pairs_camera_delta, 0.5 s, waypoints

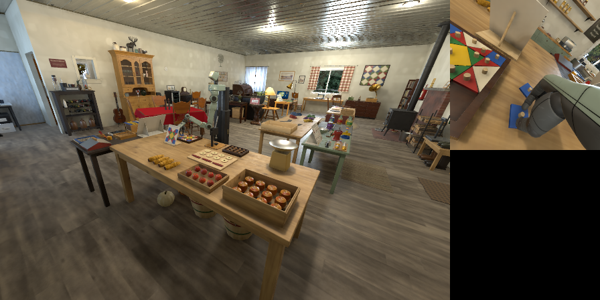R -628 -238 2445, -4 93 37, -71 24 -66, 9, tips 20 36 149, 21 77 150, 8 52 89, -14 48 79. Base. Camera 756, 3 -92 -38

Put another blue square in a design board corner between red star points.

grip=-9 thumb thumb_x=+0 thumb_y=+8 thumb_z=+0 index index_x=+1 index_y=-9 index_z=+0 middle middle_x=+0 middle_y=+0 middle_z=+0 ring ring_x=+0 ring_y=+0 ring_z=+0 | base forward=+0 left=+0 turn_left=+0.0
